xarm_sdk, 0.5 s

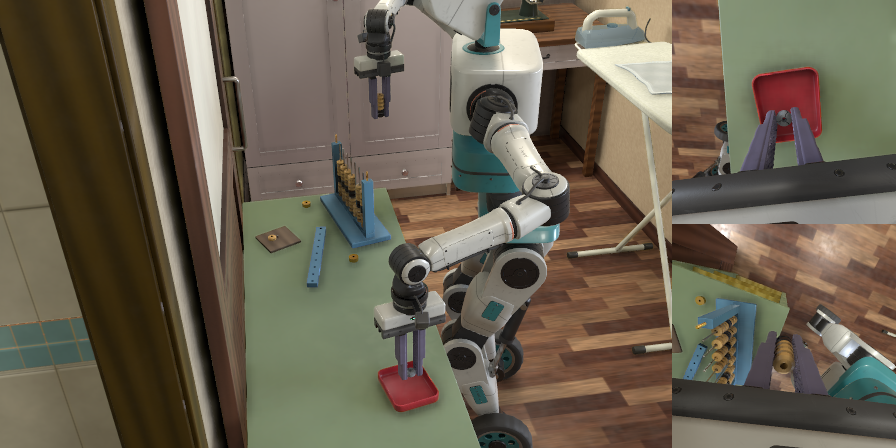R 340 -119 247, 0 0 -100, -89 -46 0, 22. L 208 695 47, -1 0 -100, 89 46 -1, 21. Base. Camera 141 1799 1081, 15 -84 -53, -99 -14 -5
right.set_servo_cartesian([340.4, -118.7, 247.5, -179.9, 0.0, -62.8])
right.set_gripper_position(145)
left.set_servo_cartesian([208.0, 694.6, 46.9, -179.7, -0.1, 117.1])
left.set_gripper_position(141)
base.move(0.0, 0.0, 0.0)

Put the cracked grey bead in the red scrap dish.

right.set_servo_cartesian([340.5, -118.7, 247.5, -179.9, 0.0, -62.8])
right.set_gripper_position(2)
left.set_servo_cartesian([209.1, 695.4, 18.4, -179.9, -0.1, 117.1])
left.set_gripper_position(234)
base.move(-0.1, 0.0, 0.0)
